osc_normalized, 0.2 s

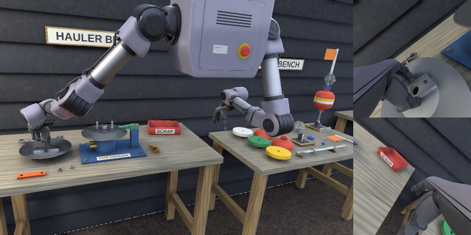R 329 -291 143, 0 0 -100, 100 0 0, 96, tips 15 -12 123, 26 105 124, 5 106 125, -16 106 122, -40 102 103. L 460 579 46, 0 -4 -100, -100 3 0, 38, tips 15 -20 125, 23 -73 126, 5 -72 125, -12 -43 56, -28 -40 51. Base. Camera -737 455 580, 87 -39 -31, -39 -92 8

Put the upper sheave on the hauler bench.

[0.000, 0.000, 0.000, 0.000, 0.000, 0.000, -1.00, 0.000, 0.000, 0.000, 0.000, 0.000, 0.000, 0.000, 0.000, 0.000, 0.000, 0.000, 0.000, 0.000, 0.000, 0.000, 0.001, -0.004, -0.104, 0.000, 0.000, 0.000, 0.53, 0.000, 0.000, 0.000, 0.000, 0.000, 0.000, 0.000, 0.000, 0.000, 0.000, 0.000, 0.000, 0.000, 0.000, 0.000, 0.000, 0.000, 0.000]
